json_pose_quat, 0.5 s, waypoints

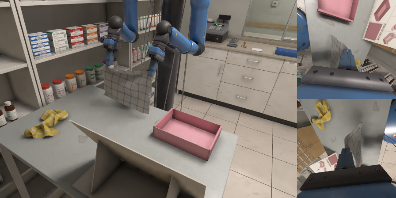R 398 -125 1073, 47 11 -87, -88 1 -47, 2. L 399 140 1077, 48 0 -88, 88 0 48, 2. Base. Camera 1174 551 1439, -76 -41 -50, -50 87 4
{"right": {"position": [0.398, -0.125, 1.073], "rotation": [0.213, -0.690, 0.679, -0.133], "gripper": 0.002}, "left": {"position": [0.399, 0.140, 1.077], "rotation": [0.174, 0.685, 0.686, 0.174], "gripper": 0.002}, "base": [0.000, 0.000, 0.000]}

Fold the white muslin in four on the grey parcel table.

{"right": {"position": [0.391, -0.130, 1.057], "rotation": [0.252, -0.705, 0.663, 0.015], "gripper": 0.000}, "left": {"position": [0.392, 0.142, 1.069], "rotation": [0.120, 0.699, 0.694, 0.122], "gripper": 0.000}}
